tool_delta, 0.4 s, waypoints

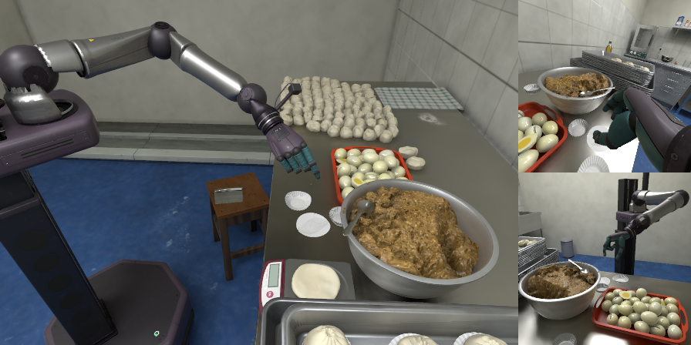R 117 457 635, 53 83 -15, 19 -29 -94, 27, tips 15 18 124, 15 76 126, 7 43 74, -10 40 66, -22 39 59. Camera 1424, -2 59 81, 100 3 0

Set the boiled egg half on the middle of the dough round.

R600427551517505545501t500500500i500500500m500500500r500500500l500500500
